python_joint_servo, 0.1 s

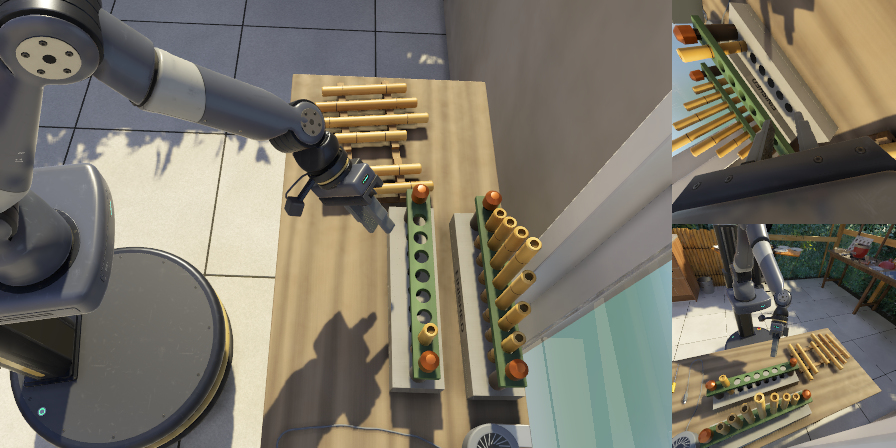R joints -4 44 85 115 -32 4, 658 -63 123, 55 -45 -71, -55 44 -71, 30. Torso joints 478. Base. Camera 508 -436 903, 9 44 -89, 99 -15 3
arm.servo_j([-0.075, 0.771, 1.475, 2.013, -0.567, 0.076])
arm.gripper.move(0.030)
torso.move(0.478)
base.move(0.000, 0.000, 0.000)

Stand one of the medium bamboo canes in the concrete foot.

arm.servo_j([-0.104, 0.769, 1.527, 1.911, -0.506, 0.369])
